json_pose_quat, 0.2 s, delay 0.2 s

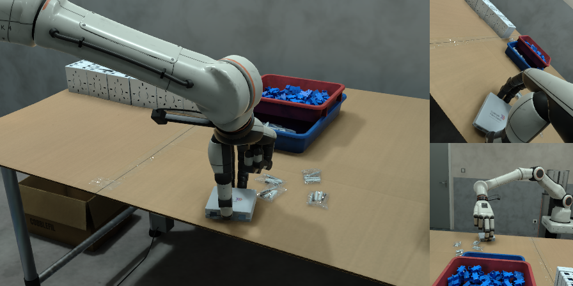R 482 -571 30, 0 -1 -100, 95 31 0, 80, tips 21 13 176, 33 114 178, 9 114 178, -14 61 80, -31 59 72. Camera -267 -973 529, 79 46 -42, 49 -87 -2
{"arm": {"position": [0.482, -0.571, 0.030], "rotation": [0.005, 0.587, 0.809, -0.003], "gripper": 0.080, "thumb": [0.021, 0.013, 0.176], "index": [0.033, 0.114, 0.178], "middle": [0.009, 0.114, 0.178], "ring": [-0.014, 0.061, 0.080], "little": [-0.031, 0.059, 0.072]}}

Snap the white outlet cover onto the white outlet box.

{"arm": {"position": [0.481, -0.571, 0.017], "rotation": [0.002, 0.588, 0.809, -0.004], "gripper": 0.065, "thumb": [0.023, 0.043, 0.173], "index": [0.032, 0.099, 0.176], "middle": [0.009, 0.100, 0.176], "ring": [-0.014, 0.061, 0.079], "little": [-0.030, 0.059, 0.073]}}
